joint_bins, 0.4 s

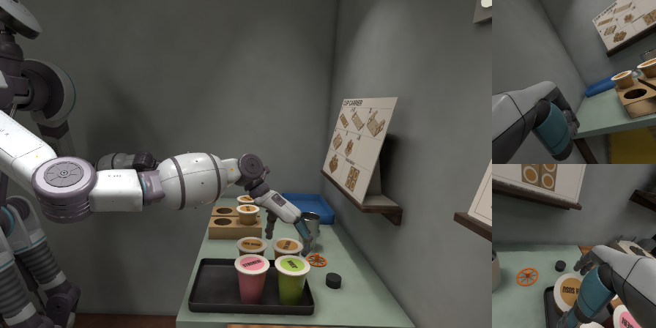R joints 69 25 -55 63 23 -72 78, 942 -225 928, 13 16 -98, 75 -66 -1, 108, tips 21 -6 153, 30 122 155, 6 122 154. L joints -7 32 1 128 -10 -48 49, 564 370 923, 53 7 -85, -81 -27 -53, 0, tips 30 -54 100, 26 -60 154, 8 -55 93. Torso joints 549. Base. Camera 764 -991 1335, 6 97 -22, 100 -6 2

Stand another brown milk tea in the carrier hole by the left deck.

124 126 128 123 125 134 129 232 128 128 128 128 128 128 128 128 128 128 128 128 128 128 128 128 0 128 128 128 128 128 128 128 128 128 128 128 128 128
